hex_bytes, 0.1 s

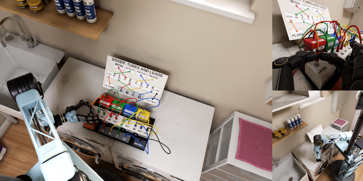R -237 1300 567, 91 3 42, 42 -4 -91, 3, tips 0 -15 158, 30 95 176, 0 12 161, -30 95 177. Base. Camera 1401, 4 88 48, 100 -5 0

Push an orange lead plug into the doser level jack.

7E9800814800800800FFF800800800800800800800800800800800800800800800
